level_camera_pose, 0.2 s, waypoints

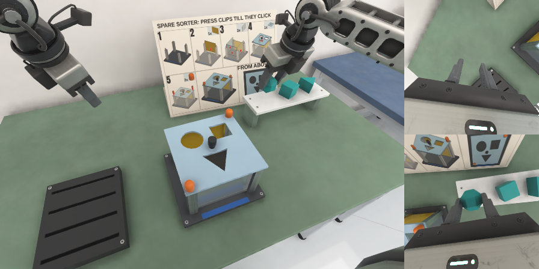R 195 311 485, -12 96 27, 90 0 43, 44. L -254 259 353, -2 94 34, 73 25 -64, 38. Base. Head -14 48. Camera 465, 0 74 67, 100 0 0
R549578371488596527590500543044 L436565338498594534573525436038 B500500500 E500500

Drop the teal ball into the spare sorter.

R547577369488596527591500542029
